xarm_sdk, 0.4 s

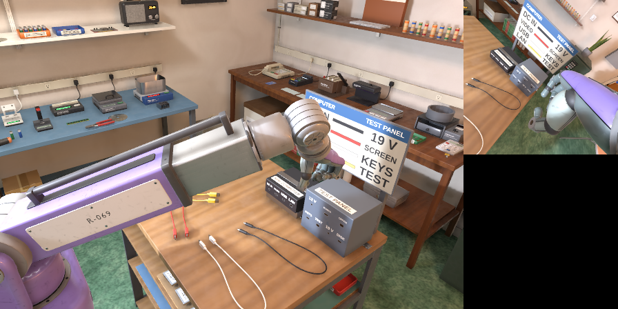R 637 -226 375, -2 5 -100, 98 20 -1, 10, tips 18 27 104, 18 68 105, 6 37 87, -8 32 78, -18 32 71. Base. Camera 107 -634 825, 51 69 -50, 81 -58 2
arm.set_servo_cartesian([636.9, -226.5, 375.1, -179.4, -3.1, 101.3])
arm.set_gripper_position(93)
arm.move_thumb(17.5, 26.9, 104.4)
arm.move_index(18.0, 67.6, 105.3)
arm.move_middle(6.3, 36.5, 86.6)
arm.move_ring(-8.3, 31.5, 78.3)
arm.move_little(-18.5, 32.3, 70.6)
base.move(0.0, 0.0, 0.0)

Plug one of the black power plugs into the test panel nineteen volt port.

arm.set_servo_cartesian([649.7, -153.0, 279.6, -179.6, -4.3, 104.8])
arm.set_gripper_position(74)
arm.move_thumb(17.6, 27.8, 102.9)
arm.move_index(18.0, 64.1, 103.9)
arm.move_middle(6.3, 37.0, 86.2)
arm.move_ring(-9.3, 31.5, 78.3)
arm.move_little(-17.5, 32.3, 70.6)
base.move(0.2, 0.0, 0.0)
